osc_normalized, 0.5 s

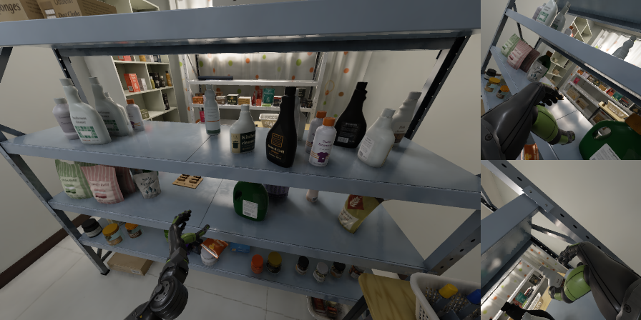R 356 -617 1351, 100 4 5, 3 -99 10, 55, tips 15 12 124, 24 82 125, 6 82 125, -10 40 66, -21 39 60. L 509 94 967, 79 -57 -22, -61 -77 -20, 71, tips 15 -4 124, 21 -90 125, 4 -90 125, -12 -90 122, -27 -88 109. Base. Head -7 30. Camera 109 -13 1433, 86 -10 -50, -12 -99 0

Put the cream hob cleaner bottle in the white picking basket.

[0.467, -0.317, -0.017, 0.126, -0.075, -0.129, -0.14, 0.000, 0.000, 0.000, 0.000, 0.000, 0.000, 0.000, 0.000, 0.000, 0.000, 0.000, 0.000, 0.000, 0.000, 0.000, 0.004, 0.000, -0.002, 0.000, 0.000, 0.000, -0.48, 0.000, 0.000, 0.000, 0.000, 0.000, 0.000, 0.000, 0.000, 0.000, 0.000, 0.000, 0.000, 0.000, 0.000, 0.000, 0.000, 0.000, 0.000, 0.000, 0.000]
